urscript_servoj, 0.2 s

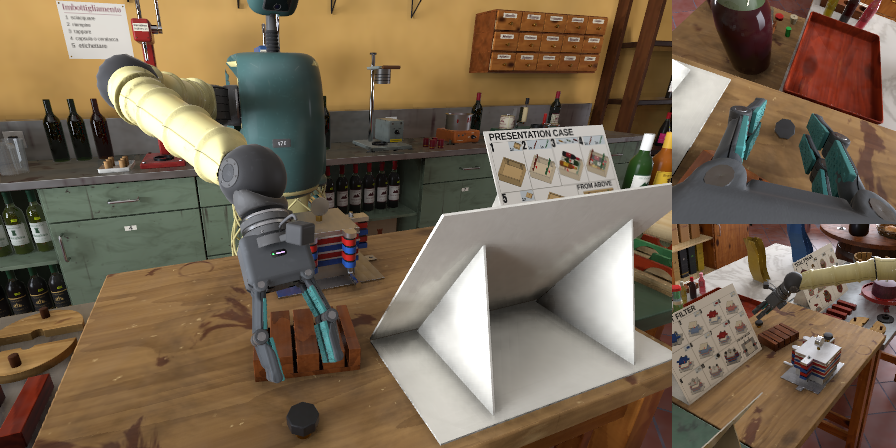R joints 100 17 61 56 93 38 36, 1127 -76 93, 63 15 -76, 18 -98 -5, 56. Torso joints 617. Base. Camera 1468 -117 388, -91 22 -36, 23 97 0
servoj([1.7534, 0.2905, 1.0648, 0.9720, 1.6188, 0.6645, 0.6258])
rq_move(128)
set_torso([0.617])
set_base([0.000, 0.000, 0.0000])

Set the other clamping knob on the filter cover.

servoj([1.7113, 0.2758, 1.0909, 0.9036, 1.6238, 0.6051, 0.4875])
set_base([0.000, 0.000, -0.0001])
